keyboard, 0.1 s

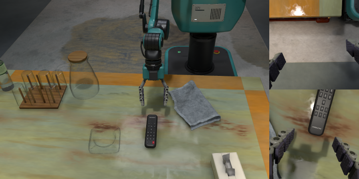R 31 755 818, -2 97 -26, -100 -1 6, 80. L 672 572 930, -26 96 -2, -7 0 100, 116. Camera 845, -4 64 77, 100 7 0

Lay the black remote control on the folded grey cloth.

R> s1
